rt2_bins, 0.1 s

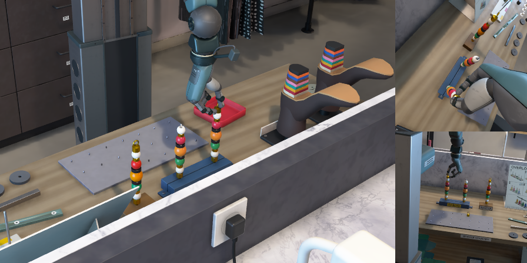R 635 -32 198, 0 60 -80, 1 -80 -60, 3, tips 18 33 123, 17 57 124, 7 45 63. Base. Camera 1838 -827 1048, -72 44 -54, 50 86 4

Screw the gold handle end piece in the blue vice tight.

0 127 129 128 128 128 88 255 128 128 128 128 128 128 128 128 128 128 128 128
